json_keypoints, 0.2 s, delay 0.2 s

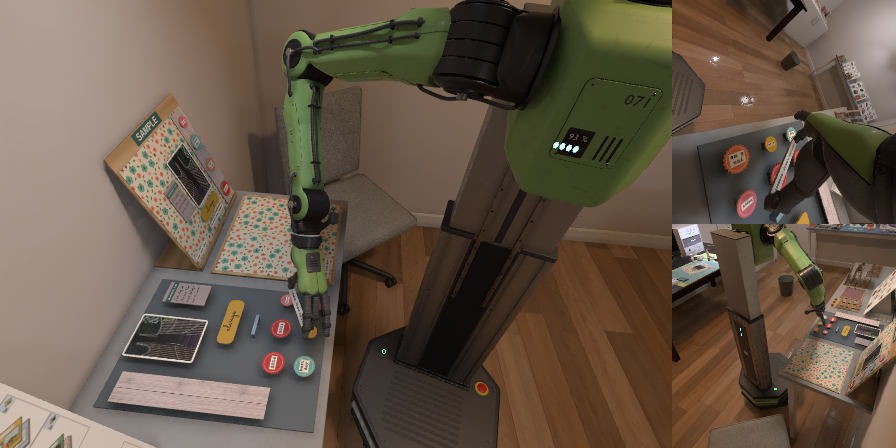R 222 -380 77, 21 -33 -92, 66 74 -11, 96, tips 15 3 124, 27 143 97, 3 114 126, -16 133 108. Base. Camera 629 -163 761, -68 -24 -69, -37 93 4
{"arm": {"points": [196.5, -339.4, 187.0, 183.7, -422.4, 83.4, 260.7, -336.6, 70.2], "thumb": [14.8, 2.8, 123.6], "index": [26.6, 143.3, 96.8], "middle": [3.3, 113.8, 125.9], "ring": [-15.7, 133.3, 108.3]}, "base": [0.0, 0.0, 0.000]}

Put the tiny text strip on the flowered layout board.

{"arm": {"points": [196.5, -339.6, 186.9, 183.3, -422.3, 83.2, 260.4, -336.6, 70.0], "thumb": [14.9, 7.0, 124.0], "index": [26.7, 143.3, 96.7], "middle": [3.7, 109.2, 127.2], "ring": [-15.6, 133.4, 108.3]}, "base": [-0.1, 0.0, -0.014]}
